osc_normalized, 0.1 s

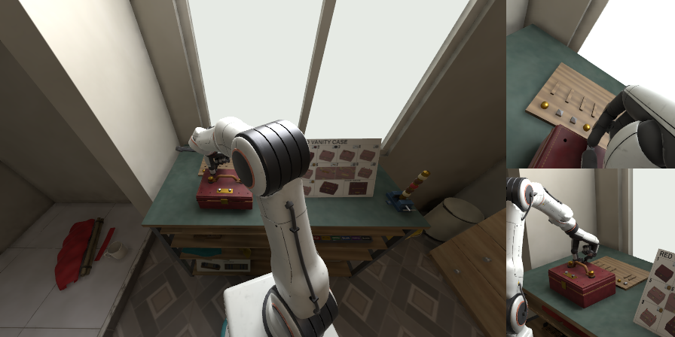R 693 123 104, -4 3 -100, 92 -40 -5, 0, tips 24 52 155, 26 81 157, 9 64 89, -14 61 79, -31 60 72. Base. Camera 21 132 709, 70 -22 -68, -30 -95 0

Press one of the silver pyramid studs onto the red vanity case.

[0.000, 0.000, -0.013, 0.000, 0.000, 0.000, 1.00, 0.006, 0.025, -0.013, 0.006, -0.019, -0.013, 0.000, 0.000, 0.000, 0.000, 0.000, 0.000, 0.000, 0.000, 0.000, 0.000, 0.000, 0.000]
